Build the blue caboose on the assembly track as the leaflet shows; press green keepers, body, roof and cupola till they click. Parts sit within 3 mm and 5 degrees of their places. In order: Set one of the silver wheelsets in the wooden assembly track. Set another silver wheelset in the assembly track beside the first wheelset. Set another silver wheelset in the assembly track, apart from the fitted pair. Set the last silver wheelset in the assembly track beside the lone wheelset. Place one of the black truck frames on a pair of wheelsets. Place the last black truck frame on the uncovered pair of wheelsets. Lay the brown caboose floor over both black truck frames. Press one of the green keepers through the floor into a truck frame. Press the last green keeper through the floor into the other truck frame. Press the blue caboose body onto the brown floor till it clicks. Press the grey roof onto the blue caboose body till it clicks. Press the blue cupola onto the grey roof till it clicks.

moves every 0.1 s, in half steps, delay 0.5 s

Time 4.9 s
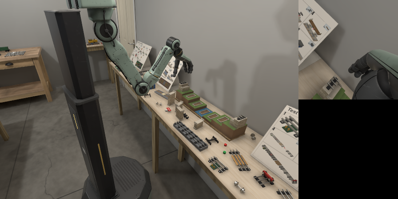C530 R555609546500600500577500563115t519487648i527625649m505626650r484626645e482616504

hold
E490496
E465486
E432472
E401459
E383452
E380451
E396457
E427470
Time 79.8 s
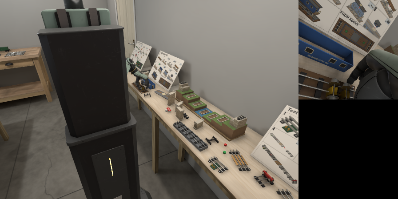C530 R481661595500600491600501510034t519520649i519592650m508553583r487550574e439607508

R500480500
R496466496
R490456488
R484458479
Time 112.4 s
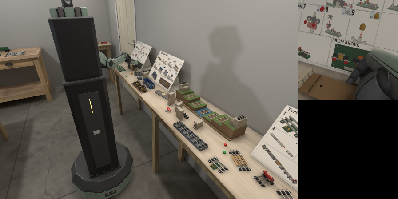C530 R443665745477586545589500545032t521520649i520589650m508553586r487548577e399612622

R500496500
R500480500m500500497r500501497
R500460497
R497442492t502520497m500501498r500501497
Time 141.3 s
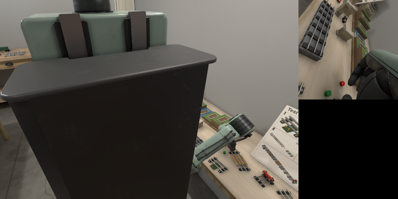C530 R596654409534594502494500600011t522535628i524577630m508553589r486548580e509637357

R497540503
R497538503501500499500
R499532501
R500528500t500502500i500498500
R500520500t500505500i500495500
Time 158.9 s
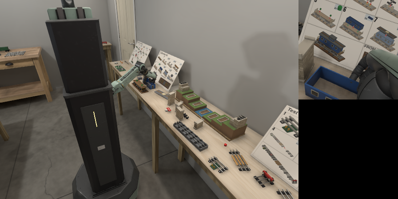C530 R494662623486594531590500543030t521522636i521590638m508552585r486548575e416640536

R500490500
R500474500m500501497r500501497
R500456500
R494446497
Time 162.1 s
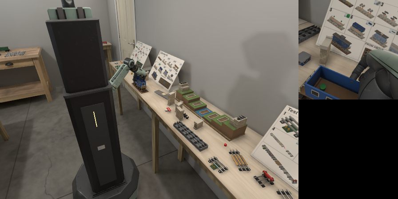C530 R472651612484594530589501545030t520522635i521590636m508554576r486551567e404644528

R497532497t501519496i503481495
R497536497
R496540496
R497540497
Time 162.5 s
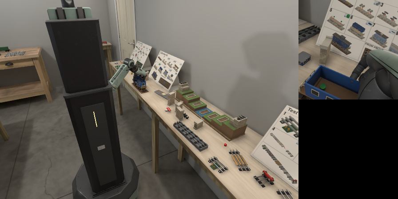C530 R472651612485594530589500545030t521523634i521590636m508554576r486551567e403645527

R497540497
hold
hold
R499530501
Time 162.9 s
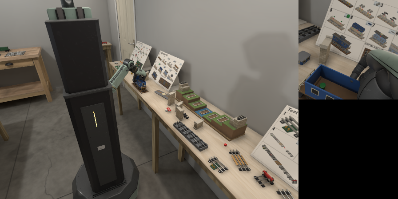C530 R472652612486594530589498545030t523523633i522590635m508554576r486551567e402645526

R502522504t499514499i501485497
R502512504t500505500i500495500
R502504504t501500500i500500501
R502504504t500500501i500501502
Rt500500502i500501503
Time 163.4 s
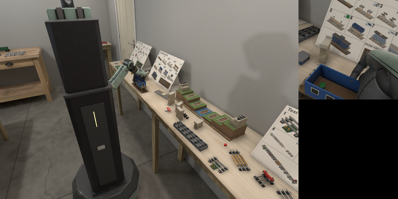C530 R472652612487594530589498545030t523523633i522590635m508554576r486551567e402645527

Rt499501502i500501503
R500502500t498498506i499502506
R500494500t496495511i499501508m500499504r500498503
R500482500t496495509i499505507m500500507r500496505
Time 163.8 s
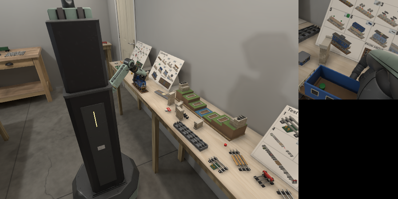C530 R473652612485594529589500545033t523521633i522592636m508554576r486551567e404645528

R500466497t499497504i499503502m500500507r500498510
R498456490t500500499i499503499m500500507r500499507
R499460475t501499499m500499506r500501506
R499470460m500499505r500500503
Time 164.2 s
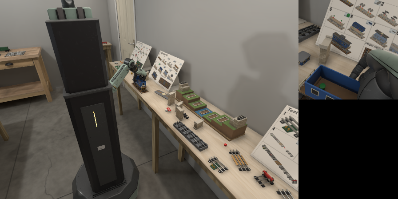C530 R472651612484594529589501545037t521518641i521595644m508554577r486551568e404644528

R497480459t499498500
R497488465r500500501
R498494482499500501500m500500501r500500501
Rt501500500
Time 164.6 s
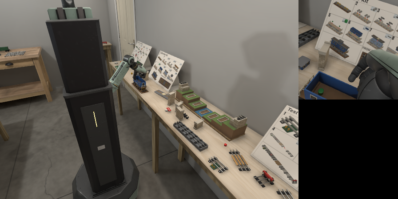C530 R472643610484594530589501545041t519516644i520598645m508553586r486548577e407644530

hold
hold
R521506484500498500500t500501497i500499497
R541510468500496500500t501505490i501495491
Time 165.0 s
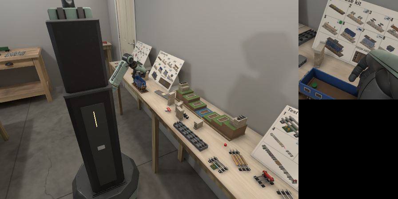C530 R472640602484594530589501545042t518514644i519598645m508552589r486548579e406644528

R561516456500494500500t502508485i502492486
R573520448499494499500t502510488i502491489
R579520442499494499500t501508495i501494496
R582520439500492497500t500504500i500497500m500500499r500500499
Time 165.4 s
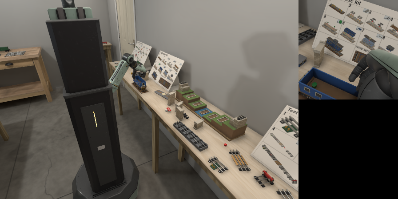C530 R475640600484594529589501546041t519515643i520597643m508552590r486548580e407644527

R584522437500492497500t500497500i500498499m499500500r501500500
R586522438499492499500t501499499i501497499r501500500
R586522438499492499500t501501499m500500501r500500501
R584520439498492496500r499500500
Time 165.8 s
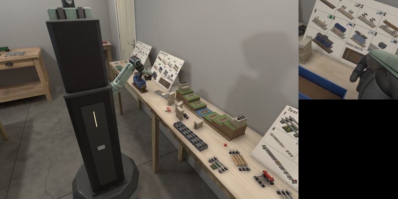C530 R489644590482594528587501550026t521525629i522588631m508552590r486548580e413643525

R575518444498494496500t500502499i500498499
R565516451499496499500t501507498i501493497m500500497r500500498
R551514463499496499500t500502500i500500499m500500499r501500500
R539510473r500500501
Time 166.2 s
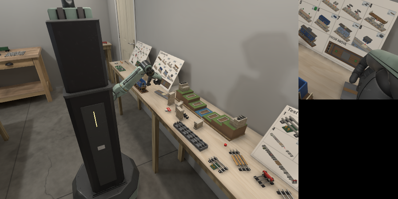C530 R508649576481595527583501556024t522525629i523584631m507552590r487548580e425639522

R519504485m500500502r500500501
R504500496500500497500t500499500m500500501
Ri500501501
hold
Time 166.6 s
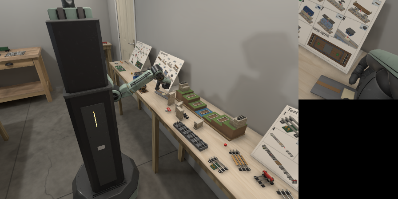C530 R523653565481595525580501560017t523530628i523580629m508552588r487548579e435635519

R500504503
R503518514
R506534525
R505540527499498501500
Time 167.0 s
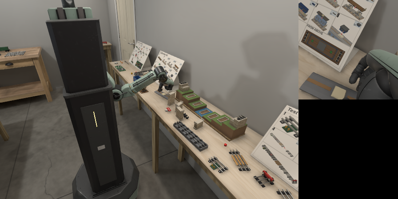C530 R525653563482595525580500560020t522529629i523584630m508552590r487548580e436634518

R504538523
R503532514
R500528506t500502500i500498500
R499522501t500505500i500495500
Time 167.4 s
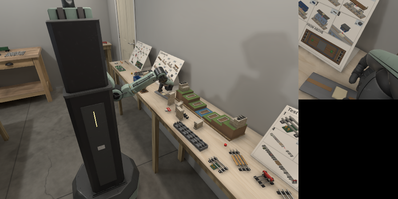C530 R526657566481595525580500560021t522529629i523584631m508552590r487548580e436635519

R500516500t500509500i501491500
R500508500t500509500i501495500
Rt500501500i501495500
Rt500497499i500498499
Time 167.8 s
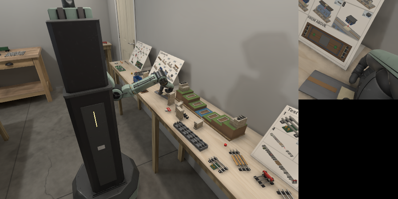C530 R527665570480595524579501561019t522529629i523583631m508552590r487548580e435635520

Rt500501498i501493497m500500497r500500497
Rt500506497i501491496m500500496r500500496
Rt501509497i502490496
R500502500t501511496i502488495m500500496r500500496
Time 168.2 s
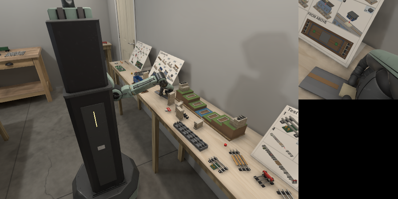C530 R527667570481595524579500561012t523535629i524578631m508552590r487548580e434635520

Rm500500496
Rm500500496r500500497
Rm500500496r500501497
R500500500
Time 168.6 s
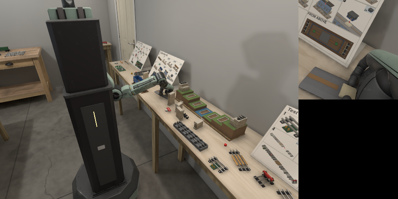C530 R527667570481595524579500561012t523534629i524577631m508552586r487548576e434635520

R500490500m500500496r500501497
R500474500
R499454501m500501497r500501497
R494440503
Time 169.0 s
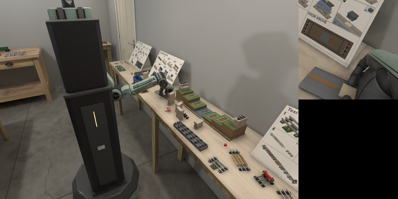C530 R527667570481595524579500561012t523534629i524577631m508553581r487549572e434635520

R478436518500502500500
R459436532500504500500m500501499r500502499
R442440544500506500500
R435448552500508500500
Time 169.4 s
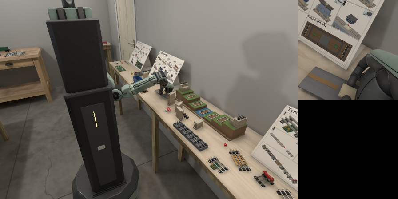C530 R527661570481595524579500561012t523534629i524577631m508553577r487550569e436635520

R428460556500508503500
R425472559500506503500
R424484560499506501500
R421494560499508501500
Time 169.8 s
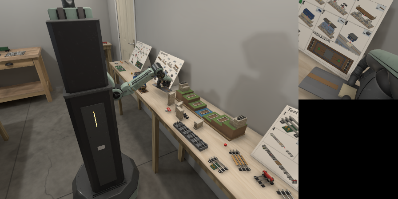C530 R518647576483595525581500558013t523533629i524577631m508554576r487552567e433635523

R421496560501508501500
R421494560501508501500
R424492560500508500500
R425492559500506500500
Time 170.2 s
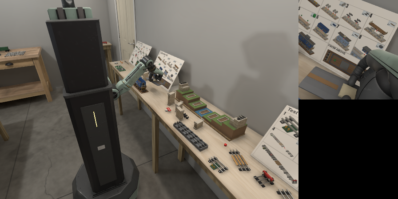C530 R502641589484595525585500553013t523533629i524577631m508554576r487552567e425639528

R431494553500506503500
R443500543500506503500
R467516526
R488528510
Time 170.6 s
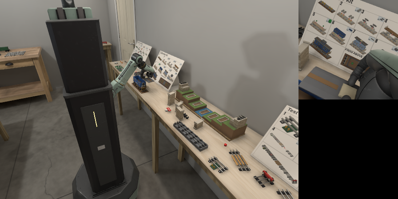C530 R485639603486595526588500547013t523533629i524577631m508554576r487552567e415641531

R497522503
hold
hold
hold
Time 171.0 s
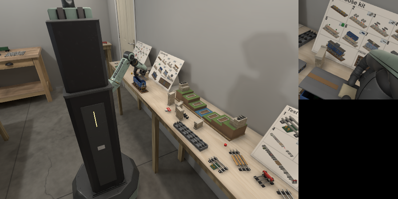C530 R473641612486595526590501543013t523533629i524577631m508554576r487552567e409642534

R501502499501498501500
R501506499500498503500
R500512500500498503500
R500514500
R499514499
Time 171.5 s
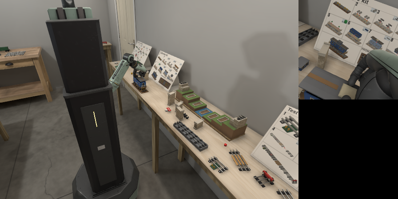C530 R472643612486595527590501543013t523533629i524577631m508554576r487552567e408643532

R499510499
R500506500
hold
hold
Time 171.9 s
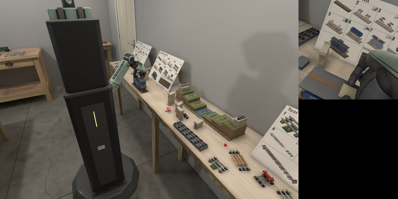C530 R473645612484595527589503545013t523533629i524577631m508554576r487552567e407643532

R500510500
R500516500
R500522497
R500528497
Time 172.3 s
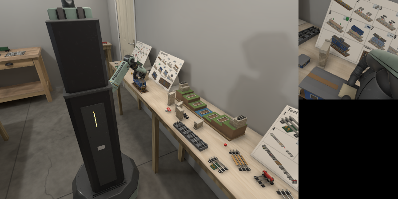C530 R472646612484595527589502545013t523533629i524577631m508554576r487552567e407643531

R499532499
R499536499
R497540497
R497544497
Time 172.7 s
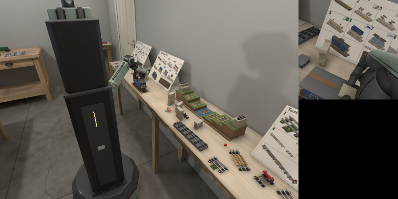C530 R473646612484595528589502545013t524534629i524577630m508554576r487552567e406643530

hold
R500544497
hold
hold
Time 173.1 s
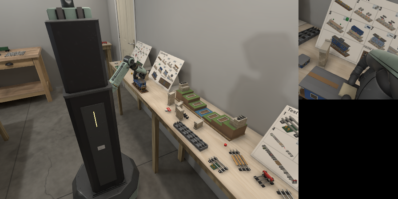C530 R472647612485595529589500545013t524534627i524578629m508554576r487552567e406644530

R501534501
R503524503t499507499i501490498
R503514506496502504500t500502499i500496499
R503506506t500500499i500501500
R503504506t500499499
Ri500502500
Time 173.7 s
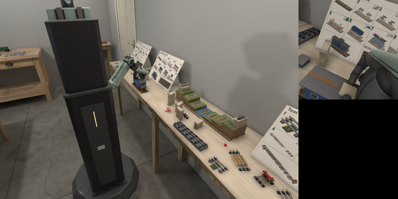C530 R472647612485595529589500546013t524534627i524578629m508554576r487552567e406644530

Rt500498500
R500502500t501496501i500504501
R500490500i500504501
R500476500i499505501
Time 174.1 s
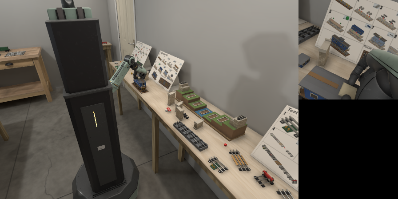C530 R473647612484595527589503545013t524534627i524578629m508554576r487552567e407643531

R501466501t499499500m500499504r500498503
R500464500t498500501m500498508r500497507
R500476500t498500501i499500500m500498509r500497508
Ri499500501m500499509r500498508
